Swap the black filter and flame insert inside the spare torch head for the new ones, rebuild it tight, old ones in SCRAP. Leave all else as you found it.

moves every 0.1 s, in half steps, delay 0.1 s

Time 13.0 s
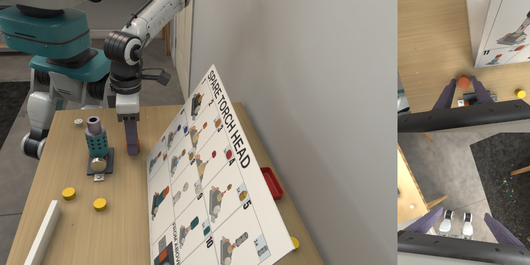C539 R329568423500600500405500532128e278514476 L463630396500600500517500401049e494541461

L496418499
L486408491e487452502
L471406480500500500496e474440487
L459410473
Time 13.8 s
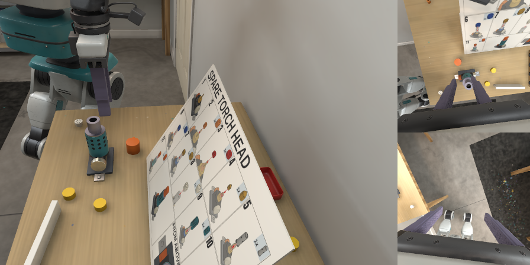C539 R329568423500600500405500532128e278514476 L452596389500600500517500402045e484521456

L468486477
L482530486
L495564495
L500576500
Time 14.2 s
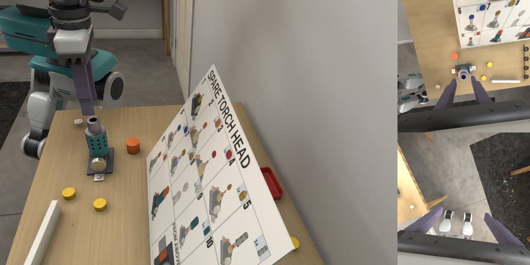C539 R329568423500600500405500532128e278514476 L445594384500600500517500401045e477516451

L500570500
L502548500
L500524500
L500508500
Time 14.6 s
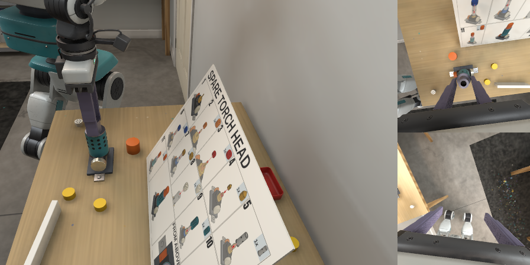C539 R329568423500600500405500532128e278514476 L445607384500600500517500402045e478521449

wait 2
L500500500500500500460
L500500500500500500460
L500500500500500500460
hold
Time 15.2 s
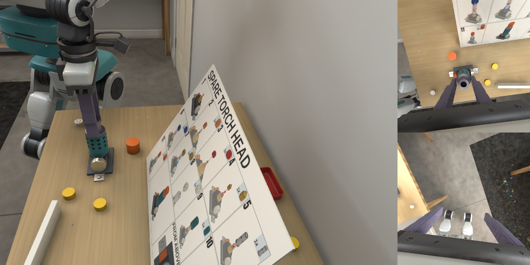C539 R329568423500600500405500532128e278514476 L445608384500600500517500401045e478521449

L500500500500500500470
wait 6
L500492500
L500480500
L500468500
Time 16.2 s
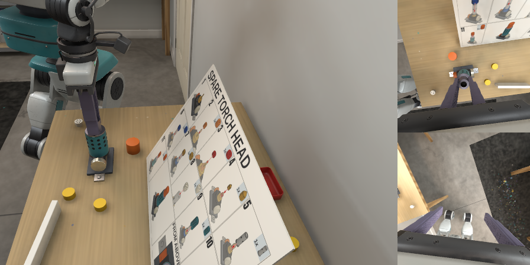C539 R329568423500600500405500532128e278514476 L445608384500600500517500401028e478521449

L498452498
L498434500
L499436504
L499450516
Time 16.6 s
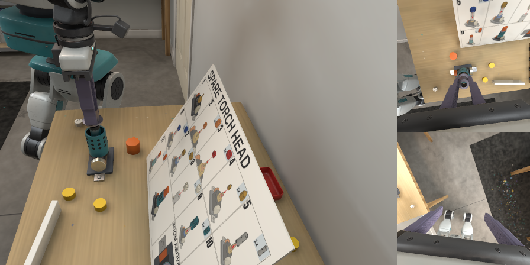C539 R329568424500600500405500532128e278514476 L445599384500600499517499401028e478518451

L496472532
L493512545
L491550553
L490572559
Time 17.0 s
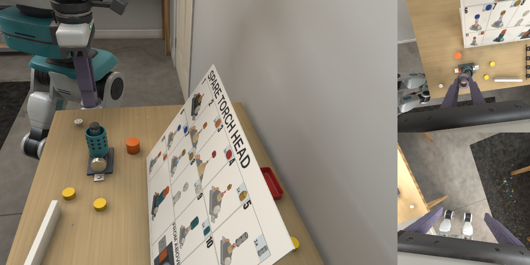C539 R329568423500600500405500532128e278514476 L444593390500600499517499401028e481517455

L489578565
L488578569
L486580567
L489584555
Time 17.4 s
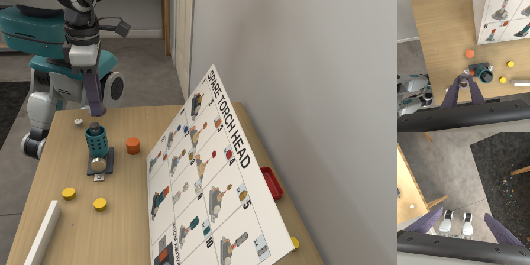C539 R329568423500600500405500532128e278514476 L442609404500600499517499401028e488525461

L493586544
L497578526
L498562510
L500536502
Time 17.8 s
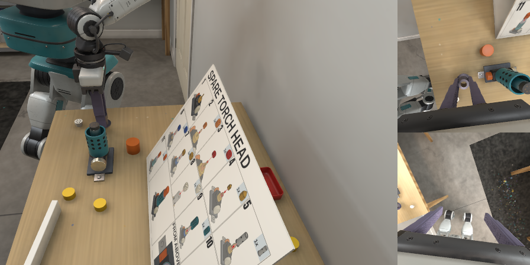C539 R329568423500600500405500532128e278514476 L440628414500600500517500402028e491533461

L500516500500500500515
L500506500
hold
L500500498
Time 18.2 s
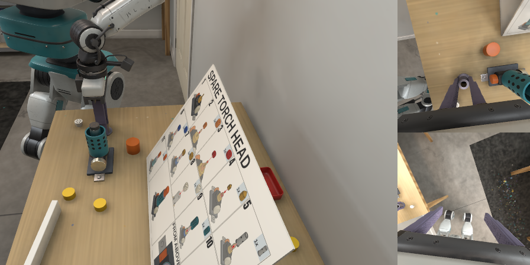C539 R329568423500600500405500532128e278514476 L440633414500600500517500401039e491535459

hold
hold
L500484500
L500464500
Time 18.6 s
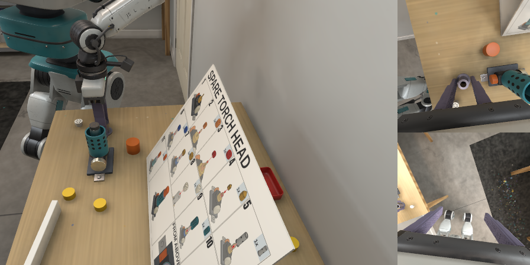C539 R329568423500600500405500532128e278514476 L440633414500600500517500401043e491535459

L500436502
L500416500
L502408488500500500500
L505410475500500500519
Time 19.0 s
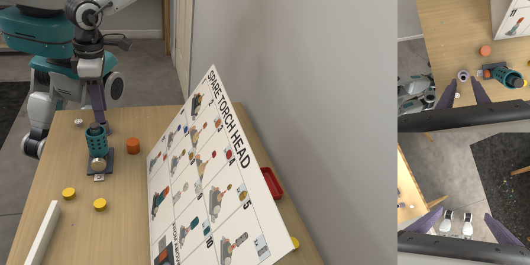C539 R329568423500600500405500532128e278514476 L440618413500600500517500401043e492530463

L508424451
L512438429
L515448415
L516454411
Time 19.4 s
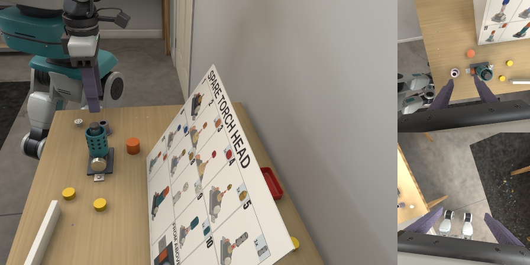C539 R329568423500600500405500532128e278514476 L442602401500600500517500401062e488523462

L514472419
L511494435
L508534459
L504566482
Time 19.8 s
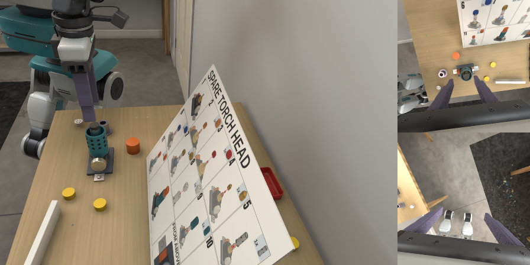C539 R329568423500600500405500532128e278514476 L445598385500600500517500401062e479518452

L503580495
L500574500
L500550500
L500526500
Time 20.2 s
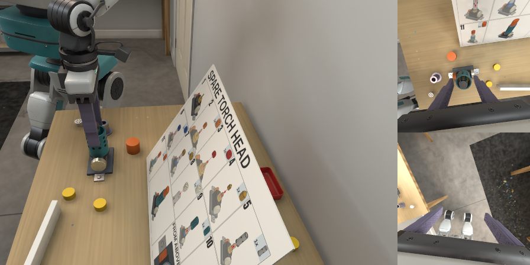C539 R330568423500600500405500532128e278514476 L445612384500600500517500401062e478522448

L500510500
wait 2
L500500500500500500460
L500500500500500500460
L500500500500500500460
